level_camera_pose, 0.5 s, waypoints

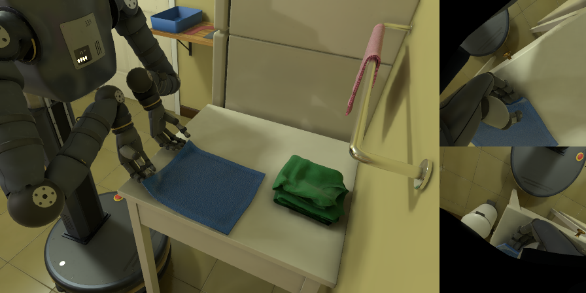R -179 575 601, 70 44 -57, -34 90 28, 23, tips 15 28 124, 21 66 125, 4 66 125, -13 66 122, -27 68 109. L -93 576 781, 84 45 -31, 42 -89 -16, 23, tips 15 -28 124, 21 -66 126, 4 -66 126, -13 -67 122, -28 -68 110. Base. Camera 1422, 2 61 79, 100 -4 0
R455644400570544443466590528023t500500500i500500500m500500500r500500500l500500500 L477644445584545469542411484023t500500500i500500500m500500500r500500500l500500500 B500500500

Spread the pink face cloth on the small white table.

R449642405573536442472593523029t500496500i500504500m500503500r500504500l500504500 L470642450586537466535407486030t500504500i500496500m500496500r500496500l500496500
